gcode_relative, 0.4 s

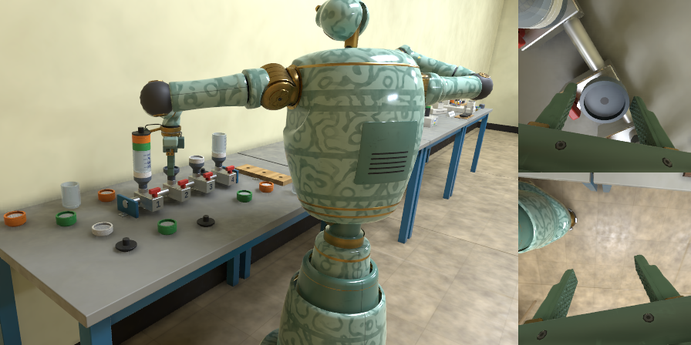R 318 -400 318, 0 0 -100, 74 -68 0, 73. L 391 468 114, 0 0 -100, 97 -23 0, 68. Base. Camera -957 713 542, 88 -38 -30, -38 -92 5

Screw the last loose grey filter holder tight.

T2 G91 G1 X-0.3 Y-0.4 Z-0.2 A0.0 B0.0 C0.0 S49.8
